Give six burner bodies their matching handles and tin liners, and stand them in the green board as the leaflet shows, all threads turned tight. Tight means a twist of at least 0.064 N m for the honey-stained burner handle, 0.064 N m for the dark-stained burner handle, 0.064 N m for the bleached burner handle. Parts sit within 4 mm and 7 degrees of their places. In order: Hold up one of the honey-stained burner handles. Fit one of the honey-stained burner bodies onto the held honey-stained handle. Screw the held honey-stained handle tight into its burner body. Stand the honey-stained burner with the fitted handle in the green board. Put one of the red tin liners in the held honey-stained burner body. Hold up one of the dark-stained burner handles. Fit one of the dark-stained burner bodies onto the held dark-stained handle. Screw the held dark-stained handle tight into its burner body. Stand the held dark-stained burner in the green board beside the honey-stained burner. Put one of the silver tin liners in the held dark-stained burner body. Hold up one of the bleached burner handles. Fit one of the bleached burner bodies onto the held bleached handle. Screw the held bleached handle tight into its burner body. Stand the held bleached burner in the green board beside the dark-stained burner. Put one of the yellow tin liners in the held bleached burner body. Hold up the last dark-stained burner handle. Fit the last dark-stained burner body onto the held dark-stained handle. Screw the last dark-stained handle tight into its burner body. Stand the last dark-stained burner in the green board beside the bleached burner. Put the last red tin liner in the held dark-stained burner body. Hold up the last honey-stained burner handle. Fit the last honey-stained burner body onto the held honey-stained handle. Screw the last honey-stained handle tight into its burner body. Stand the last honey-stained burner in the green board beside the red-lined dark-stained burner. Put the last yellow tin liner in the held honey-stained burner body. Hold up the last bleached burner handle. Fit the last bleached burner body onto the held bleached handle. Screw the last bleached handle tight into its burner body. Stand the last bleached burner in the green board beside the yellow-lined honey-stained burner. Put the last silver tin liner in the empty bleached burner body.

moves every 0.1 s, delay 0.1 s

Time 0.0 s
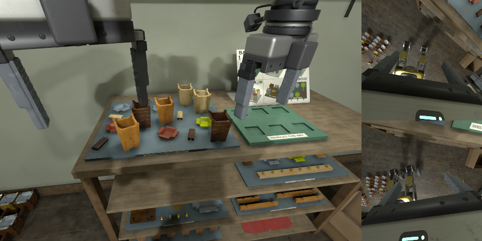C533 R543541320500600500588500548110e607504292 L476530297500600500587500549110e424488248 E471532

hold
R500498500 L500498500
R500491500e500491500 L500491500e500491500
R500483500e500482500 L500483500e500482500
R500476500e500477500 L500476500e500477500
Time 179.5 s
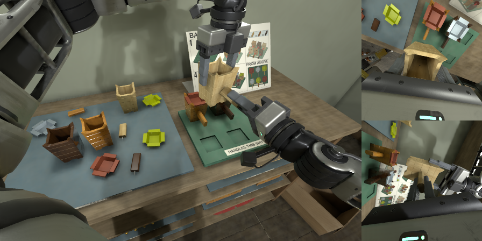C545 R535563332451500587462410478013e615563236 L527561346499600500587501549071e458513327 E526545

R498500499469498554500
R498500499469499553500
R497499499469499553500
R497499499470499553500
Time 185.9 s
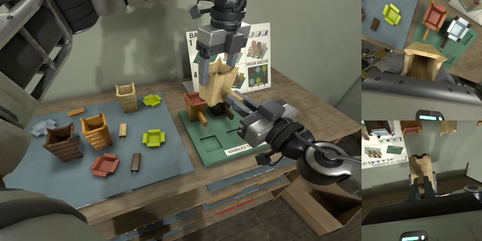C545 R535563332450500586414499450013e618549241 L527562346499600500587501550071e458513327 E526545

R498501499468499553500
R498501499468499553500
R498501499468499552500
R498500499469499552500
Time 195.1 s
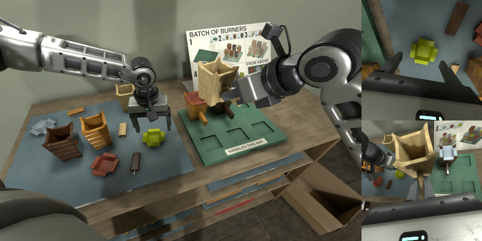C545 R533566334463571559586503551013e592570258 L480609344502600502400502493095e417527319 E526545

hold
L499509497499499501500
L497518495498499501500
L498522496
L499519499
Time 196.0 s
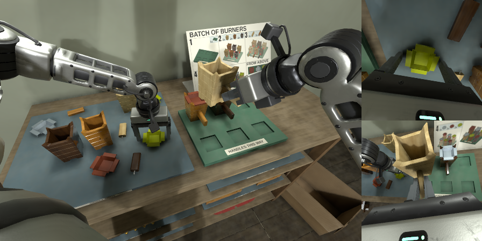C545 R533566334463571559586503551013e592570258 L479619343500600500400500492095e419531320 E526545

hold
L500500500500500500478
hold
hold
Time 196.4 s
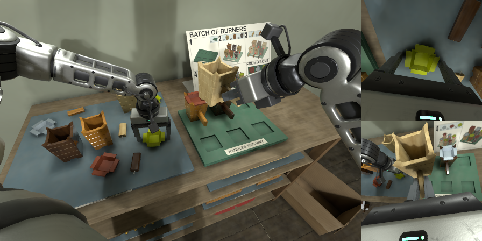C545 R533566334463571559586503551013e592570258 L479620343500600500400500492093e419531320 E526545

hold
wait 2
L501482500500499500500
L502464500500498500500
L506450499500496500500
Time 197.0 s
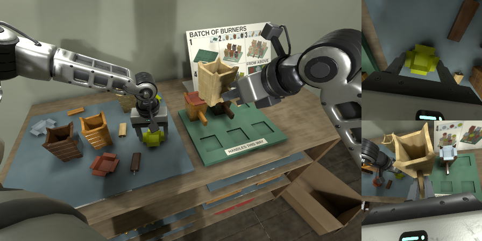C545 R533566334463571559586503551013e592570258 L480617343500600500400500492077e419531320 E526545

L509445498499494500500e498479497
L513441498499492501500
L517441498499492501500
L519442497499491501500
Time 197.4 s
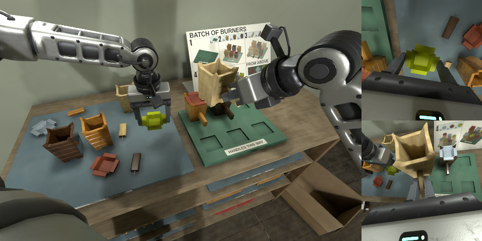C545 R533566334463571559586503551013e592570258 L483595342500600500401500483078e417523318 E526545

L520441497499491501500
L521441497500491500500e518473502
L522442497500491500500e521471501
L526445498499491501500
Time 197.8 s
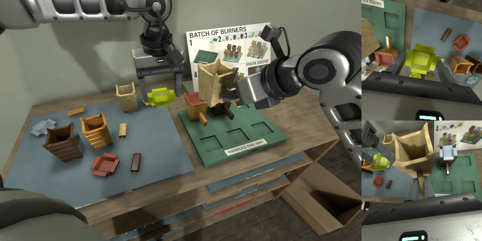C545 R533566334463571559586503551013e592570258 L493566341500600499405499469077e425510319 E526545

L532449501499491501500
L541459505500492500500
L548470508500492500500
L551484510500493500500
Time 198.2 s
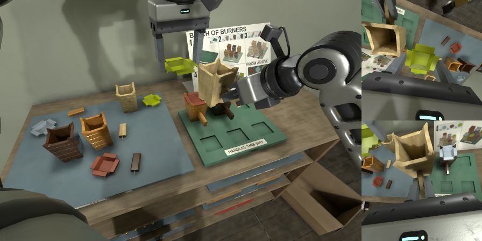C545 R533566334463571559586503551013e592570258 L505548341499600498409498458077e438502321 E526545

L548496511500494500500
L536507509501496500500
L522512506501498500500
L509510503
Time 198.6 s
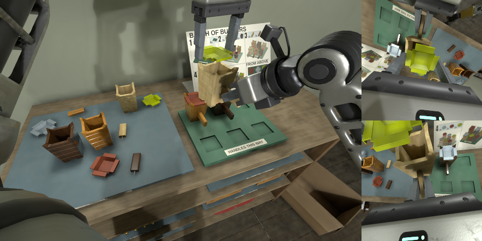C545 R533566334463571559586503551013e592570258 L525544345498600497413497450077e458500322 E526545

hold
hold
hold
L500507500500499499500
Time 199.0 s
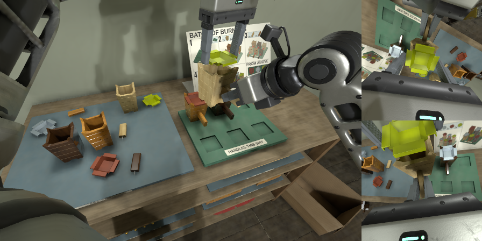C545 R533566334463571559586503551013e592570258 L527547346498600498414498450077e461501322 E526545

L500514499
L499516499
L499512499
L500509500
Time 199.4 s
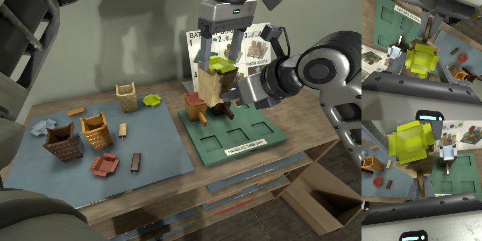C545 R533566334463571559586503551013e592570258 L527551346499600498414498449077e460503323 E526545

L500507500
hold
hold
hold
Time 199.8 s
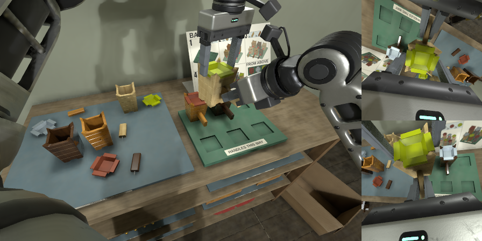C545 R533566334463571559586503551013e592570258 L527554346499600498414498449077e459504323 E526545

L500500500
L500500500500499500515
hold
hold
hold
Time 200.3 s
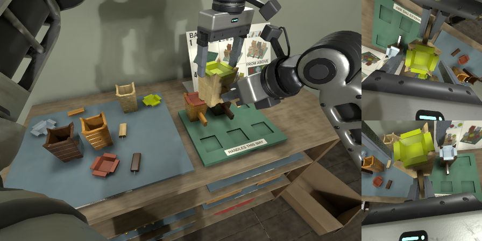C545 R533566334463571559586503551013e592570258 L527554346499600498415498448092e459504323 E526545

L500498500
L499487500
L496477498500501500500
L481479489500503500500e480488495
R502499501 L464488481499505500460e460491495
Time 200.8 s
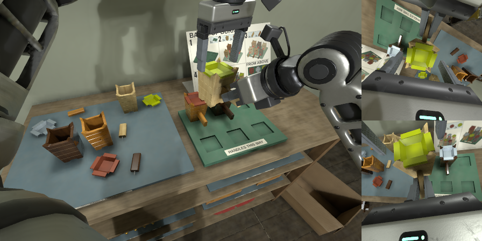C545 R533566334463571559586503551013e592570258 L526549345499600498414498449092e459502323 E526545

R509498510500501500500 L451497475498507499460
R518498521500502500500 L447505471497508499471
R528500531501503500500 L448518471497509500500
R535502538501503500500 L452529473497510500500
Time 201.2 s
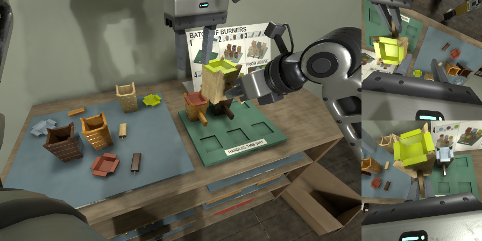C545 R537566339463572560587503550013e592569259 L508547336501600496410499457046e438501320 E526545

R539503542501504499500 L458541476496510500500
R540504544501505499500 L463549480496510500500
R541505544501505500500 L468553482496510499500
R540508543502505500500 L471554484497510499500e470526488
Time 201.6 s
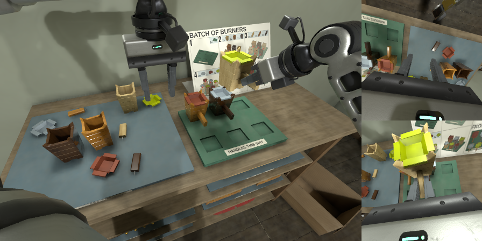C545 R553567356467571562589502545013e592563262 L490563325500600492405498470046e419512317 E526545

R537518539502505499500 L472555485497510499500e474524487
R532529535501505499500 L473554485497509499500e475525486
R525542527501505499500 L473554485498508499500e478524485
R516550518501505499500 L475553485498508499500e481520486
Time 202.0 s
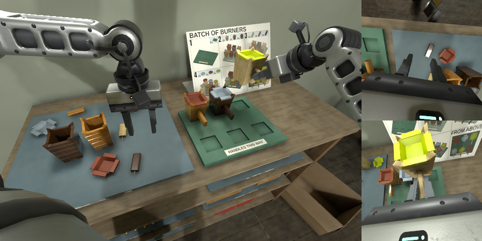C545 R569575373471571564592502539013e587556268 L477587319501599487401499484046e407523311 E526545

R509552508501504500500 L480547488499506499500e487516489
R503549503501503500500 L485539492499504499500e494511494
R501542500501502500500 L492522496
R500531500 L497507499
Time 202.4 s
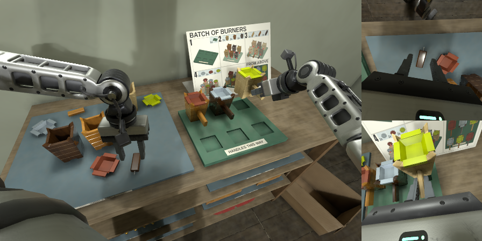C545 R573596378475570567594501534013e582560269 L469607314501599485400500494046e401530307 E526545

R500517499500501500500
R499505500
hold
hold
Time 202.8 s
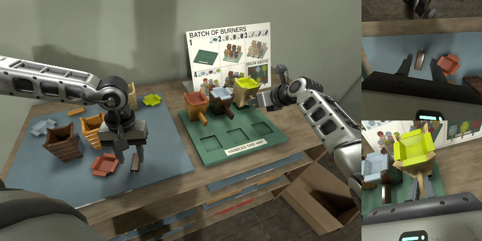C545 R573605378476570567595501532013e579562269 L468609313501599485400500494046e401531306 E526545

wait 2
L501500500
R500499501
L501500500
hold
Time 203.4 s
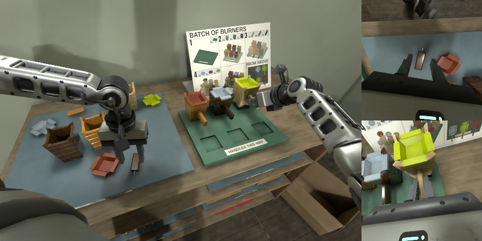C545 R573605378476570567595501532013e579562269 L468609313501599485400500494046e401531306 E526545

hold
R501504499
R501508499501500501500 L500502500
R501510499 L500511500
R500509499 L500520500
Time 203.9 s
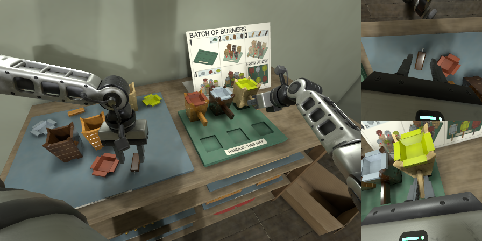C545 R573606378476570567595501532013e579562269 L468609313501599485400500494046e402531307 E526545

R500508500 L500522499
R500507500e498499501 L500519499e504509503
R500503500 L500514500
R500501500 L500509500
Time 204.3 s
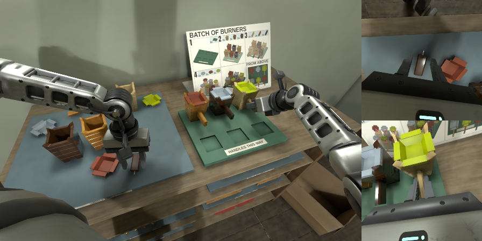C545 R573610378476570568595501532013e578562270 L468618313501599484400500494046e404534309 E526545

hold
L499501500
L499500500500501500460
L500500500500501500460
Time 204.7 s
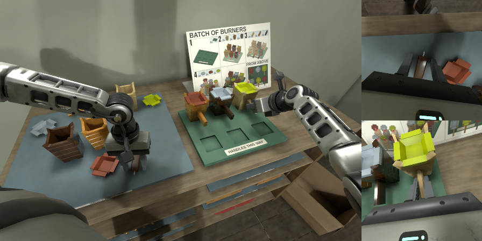C545 R574610378476570568595501532013e578562270 L468620313501599485400500494046e404534309 E526545

L500500500500500500465
hold
hold
hold
R500500500
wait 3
